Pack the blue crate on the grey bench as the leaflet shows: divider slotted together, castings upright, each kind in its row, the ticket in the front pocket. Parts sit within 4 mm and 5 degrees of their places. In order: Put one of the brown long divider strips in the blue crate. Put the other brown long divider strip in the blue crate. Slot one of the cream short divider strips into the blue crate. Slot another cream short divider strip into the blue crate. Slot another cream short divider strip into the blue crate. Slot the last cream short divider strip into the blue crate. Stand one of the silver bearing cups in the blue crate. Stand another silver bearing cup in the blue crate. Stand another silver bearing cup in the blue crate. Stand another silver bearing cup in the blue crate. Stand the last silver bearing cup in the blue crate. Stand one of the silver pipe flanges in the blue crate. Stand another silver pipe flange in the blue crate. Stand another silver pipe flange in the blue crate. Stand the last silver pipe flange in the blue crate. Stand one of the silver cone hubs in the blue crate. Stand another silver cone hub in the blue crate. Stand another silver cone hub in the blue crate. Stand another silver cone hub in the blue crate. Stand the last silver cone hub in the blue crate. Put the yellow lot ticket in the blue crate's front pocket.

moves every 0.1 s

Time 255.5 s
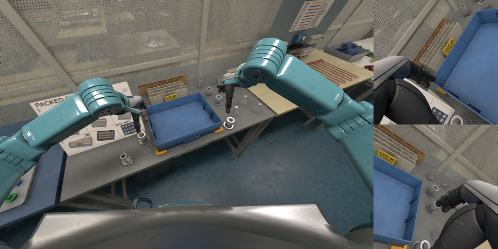C553 R540583343500600500497500600096t515488623i521606624m504606625e605560292 L457597330500600500503500400096t515512623i521394624m504394625e394573276 E498552

hold
E501491
E504473
E507457
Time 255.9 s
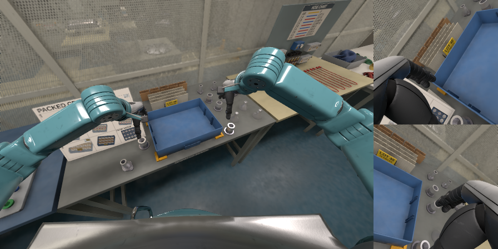C549 R541584342500600500498500600096t515488623i521606624m504606625e605561291 L457599330500600500502500400096t515512623i521394624m504394625e395574276 E499549

E508456
hold
hold
hold
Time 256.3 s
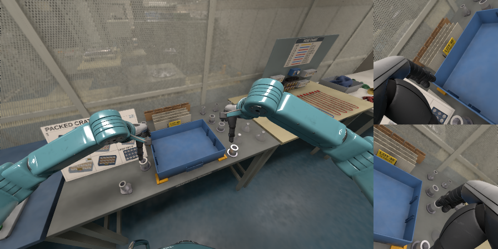C542 R544587340500600500500500600096t515488623i521606624m504606625e607564287 L460601330500600500500500400096t515512623i521394624m504394625e396577278 E500542

hold
hold
hold
hold
hold
Li501500500
Lm501500500
Li502500500m502500500
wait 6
Ri501500500
Rm501500500
Ri502500500m502500500
Rm502500500
hold
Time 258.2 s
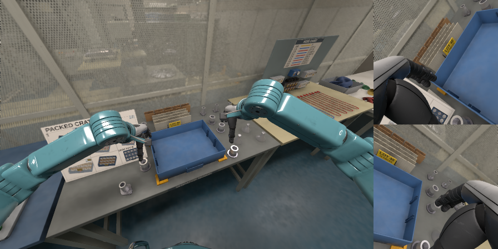C542 R544587339500600500500500600096t515488623i523605624m506606625e607564287 L460601330500600500500500400096t515512623i523394624m506394625e396577278 E500541

hold
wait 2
R497501515501500500500t500504501i500493501m500496500 L503497514t500496501i501507501m500504500
R493502533t500509501i500487501m500490500 L507494530501500500500t500491501i501513501m500510500
R489503548502500500500t500512501i501486501m500488500 L510492545502500500500t500488501i500514501m500512500
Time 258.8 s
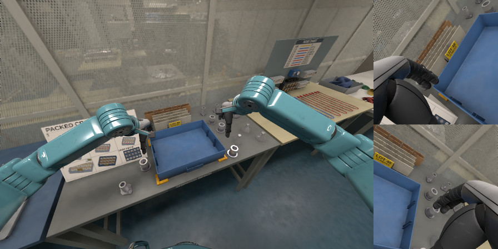C542 R542587349500600501500499600088t515495624i523595626m506599625e604564289 L462600338500600501500501400088t515505624i524405626m506401625e399576281 E500541

R487503556503500500500t500513500i501489500m500488500 L511491553502500500500t500487500i500511500m500512500
R487502560503500500500t500512500i500489500m500488500 L512489557502500500500t500488500i500511500m500512500
R487502561503500500500t500512500i500489500m500488500 L513488558503500500500t500488500i500511500m500512500
R486503561504499500500t500513500i500489500m500488500 L513489559504500500500t500487500i500511500m500512500
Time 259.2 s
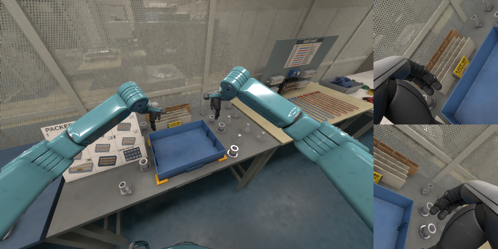C542 R536588375500600504500496600058t515510624i524581626m506584625e589562298 L467595363500600503500503400058t515490624i524419626m506416625e411572292 E500541

R487503558504499500500t500512500i500488500m500488500e457484516 L513489559t500488500i500512500m500512500e535479523
R489502549504500500500t500510500i500488500m500488500e459482513 L512489557503500500500t500490500i500512500m500512500e538476522
R492501537t500509500i500487500m500488500 L512489554t500491500i500513500m500512500e541475518
R496501520t500509500i500494500m500488500 L510491545503500500500t500491500i500506500m500512500e539477514
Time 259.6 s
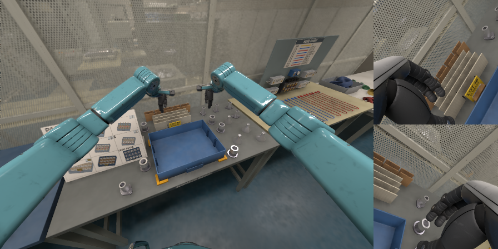C542 R532589393500600506500494600030t515523625i524566626m506569626e571554303 L472591387500600505500505400030t515477625i524434626m506431625e429562301 E500541

R499500507t500510500i500495500m500495500 L508492535503500500500t500490500i500505500m500505500e533479508
Rt500504500m500495500 L504496520t500496500m500505500
Rt500504500 Lt500496500
Rt500506499i499496499m500495499 L499500501t500494499i499505499m500504499
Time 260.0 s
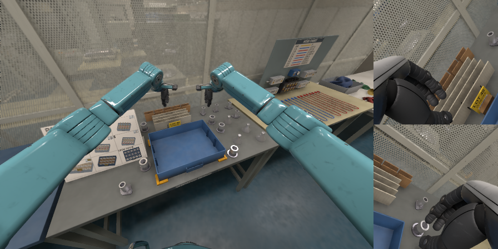C542 R532589394500600507500493600018t515530625i524563626m506562626e569554304 L474589394500600507500507400018t515470625i524437626m506438626e438556304 E500541

Rt500502500i500499500m500499500 Lt500498500i500501500m501500500
hold
Lm500499500 B505497504
Ri500501500 Li500499500 B513491510
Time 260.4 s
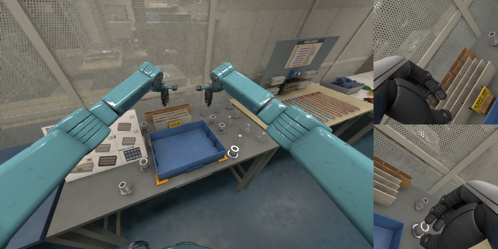C542 R532589394500600508500492600015t515531624i524562626m506562626e569554304 L474589394500600508500508400016t515469625i524438626m506438625e438556304 E500541

B522485516
L502502503500500500500 B530480523
B537475529
B544471533
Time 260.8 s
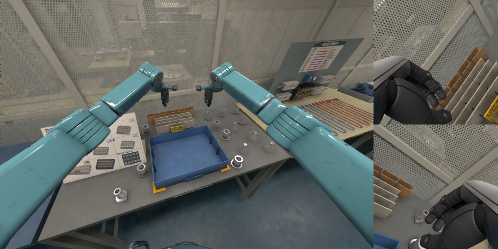C542 R532589394500600508500492600016t515531625i524562626m506562626e569554304 L474589394500600508500508400017t515469625i524438626m506438625e438556304 E500541

B549469536
B552467539
L500501502 B553466541
B554465541
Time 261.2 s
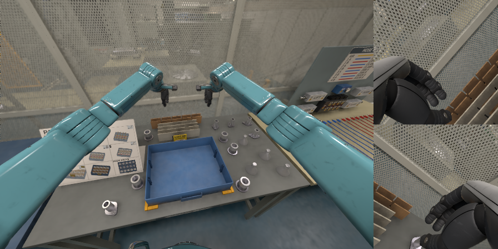C542 R532589394500600508500492600016t515531625i524562626m506562626e568554300 L474589394500600508500508400017t515469625i524438626m506438625e437556302 E500541

B553466540
B550468538
B545471534
B539474530
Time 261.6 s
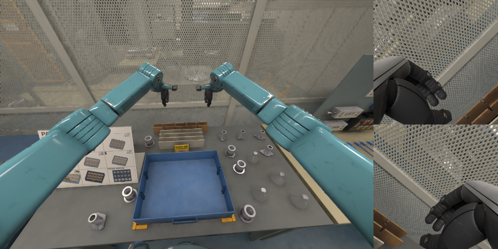C542 R532590394500600507500493600016t515531625i524563626m506562626e568554300 L474590394500600508500508400017t515469625i524438626m506438625e437556302 E500541

B532479525
B525484519
R499499499 B517489513
B508494506
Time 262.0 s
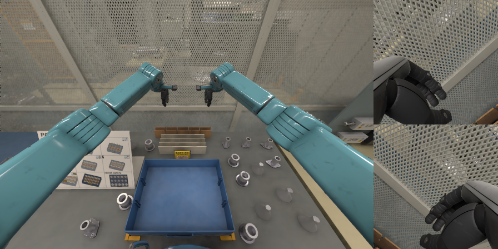C542 R532590394500600507500493600016t515531625i524563626m506562626e568554302 L474590394500600507500507400017t515469625i524438626m506438625e438556303 E500541

hold
hold
hold
hold
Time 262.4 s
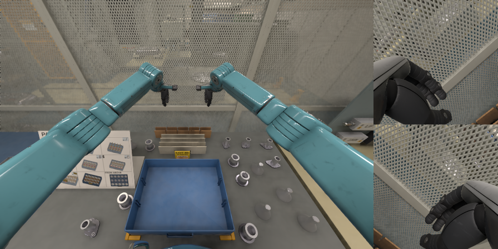C542 R532589394500600508500492600016t515531625i524563626m506562626e569554304 L474589394500600508500508400017t515469625i524438626m506438625e438556304 E500541

hold
hold
hold
hold
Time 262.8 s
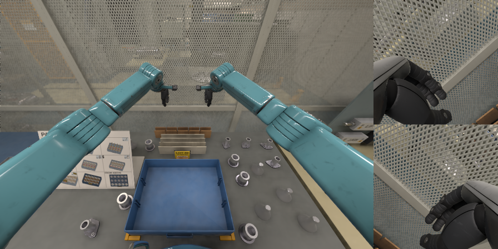C542 R532589394500600508500492600016t515531625i524563626m506562626e569554304 L474589394500600508500508400017t515469625i524438626m506438625e438556304 E500541

hold
R500501500 L500501500
R500504500e499508500 L500504500e502507500
R500510500e497517500 L500510500e503516500
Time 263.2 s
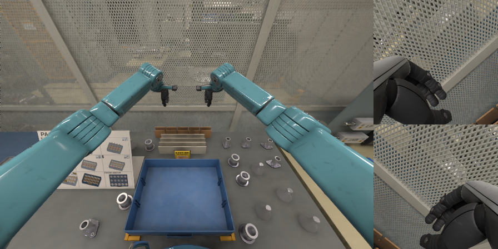C542 R532590394500600508500492600016t515531625i524563626m506562626e569554304 L474589394500600508500508400017t515469625i524438626m506438625e438556304 E500541

R499517500e497524501 L501518500e503523501
R500523501e498528501 L501523501e502527501
R500526501e499530501 L500525501e502529501
R500523500e500528502 L500522500e501527502
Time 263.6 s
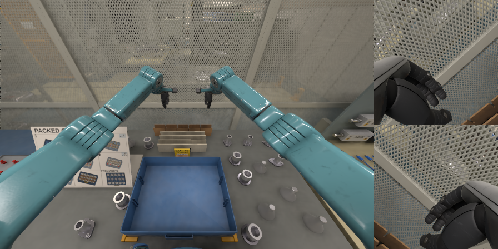C542 R532592393500600507500493600016t515531625i524563626m506562626e568558302 L474592393500600508500508400017t515469625i524438626m506438625e439560302 E500541

R500519500e500525502 L500520500e500526502
R501519500e500525502 L499520500e500525502
R500518500e500523502 L500518500e500523502
R500517500e500522503 L500517500e500521503
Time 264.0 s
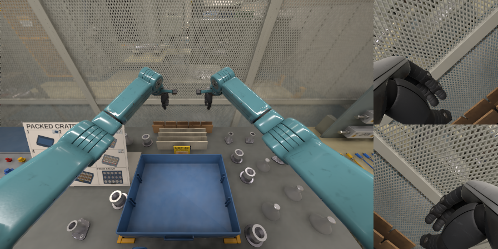C542 R532592391500600508500492600016t515531625i524563626m506562626e568561301 L474592391500600508500508400017t515469625i524438626m506438625e439563301 E500541

R500517500e500522503 L500517500e500522503
R500518500e501523503 L500518500e500523503
R500518500499500500500e501523503 L500518500499500500500e500523503
R500519500e500525503 L500519500e500525503
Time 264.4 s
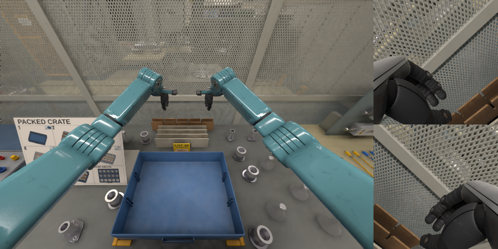C542 R532592388500600507500493600016t515531625i524563626m506562626e568563300 L474592389500600507500507400017t515469625i524438626m506438625e439564300 E500541

R500520501e500527503 L500520500e499526503
R500521500e501528503 L500521500e499528503
R500522500e501530503 L500522500e500529503
R500522500e500530503 L500521500e500530503
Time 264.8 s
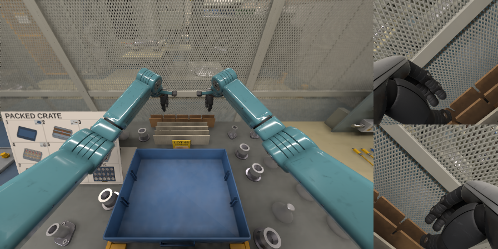C542 R532592386500600507500493600016t515531625i524563626m506562626e568565298 L474592386500600507500507400017t515469625i524438626m506438625e439567298 E500541

R500521500e499530503 L500521500e501530503
R499517500e499529503 L500518500e501529503
R500512499501500500500e499526504 L500512500501500500500e501525504
R500506499e498517502 L501506500e503516502
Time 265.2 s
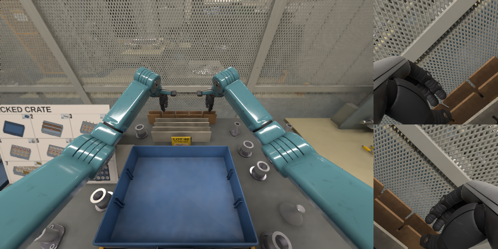C542 R532590382500600507500493600016t515531625i524563626m506562626e568570297 L474590383500600508500508400017t515469625i524438626m506438625e439571296 E500541

Re497506500 L501501499e503506500
Le502501500
R500501500
hold
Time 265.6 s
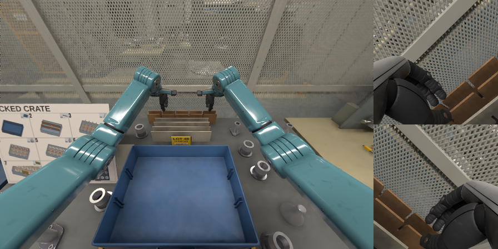C542 R532589382500600508500492600016t515531625i524563626m506562626e568570296 L474589382500600508500508400017t515469625i524438626m506438625e440571296 E500541

hold
R499505510 L499505510
R499511522 L499511522
R499516530 L499516530
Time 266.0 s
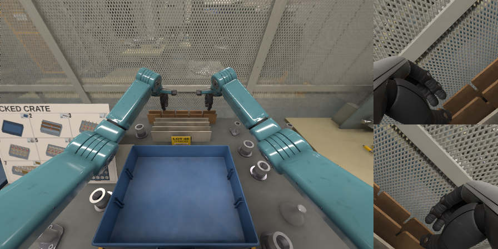C542 R532591387500600507500493600016t515531625i524563626m506562626e565567298 L474591387500600508500508400017t515469625i524438626m506438625e442569298 E500541

R499519531 L499519531
R499523522 L499523522
R500526512 L499526512e510489502
R500524506 L500524505e504498500
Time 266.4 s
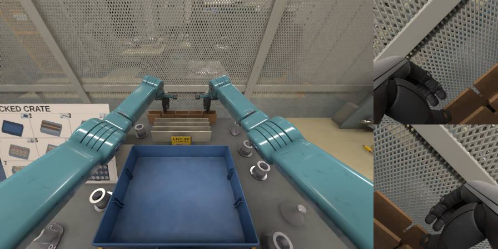C542 R531602396500600507500493600016t515531625i524563626m506562626e556559300 L473602396500600507500507400017t515469625i524438626m506438625e449560300 E500541

R500518502e500501500 L500518502e501502499
R500511500 L500511500e500503500
Le499501500
hold
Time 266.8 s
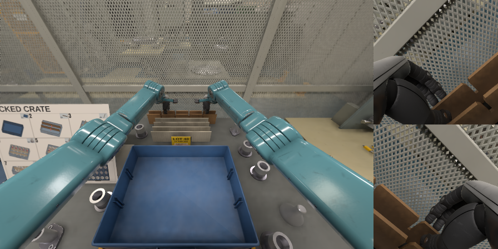C542 R531606396500600508500492600016t515531625i524563626m506562626e555559300 L473606396500600508500508400017t515469625i524438626m506438625e449561300 E500541

hold
Rt500504500i500496500m500497500 Lt500496500i500504500m500502500
Rt500506500i500494500m500495500 Lt500494500i500506500m500505500
Ri500494500m500494500 Li500506500
Rt500505500i500493500m500494500 Lt500495500i500506500m500505500
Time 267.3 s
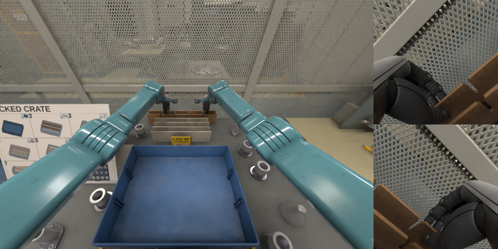C542 R531606396500600508500492600008t515535625i524558626m506558626e555559300 L473606396500600508500508400009t515465625i524442626m506441625e449561300 E500541

Rt500505500i500493500m500494500 Lt500495500i500506500m500505500
Rt500505500m500495500 Lt500495500i500505499m500505500
Rt500505498i499497498m500498498 Lt500500499i500502499m500505500
Rt501513495i498494497m500496497 Lt500493498i499505498m500501499
